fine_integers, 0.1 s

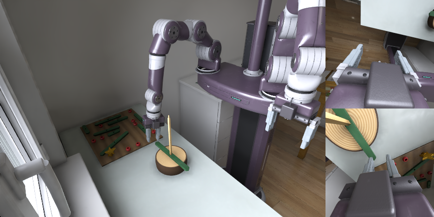R 456 -153 880, 14 1 -99, 95 -27 13, 37. L 282 347 1120, 0 0 -100, 0 -100 0, 94. Base. Camera 842 544 1529, -47 -71 -52, -81 58 -6
45638,-15298,88014,24353,18559,1840,3681,28208,34693,112023,-31397,-6,-14,9400,0,0,0

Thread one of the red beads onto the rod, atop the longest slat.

46392,-16192,87846,25338,16455,2858,3681,28208,34712,112015,-31388,-6,-19,9400,5,20,-1
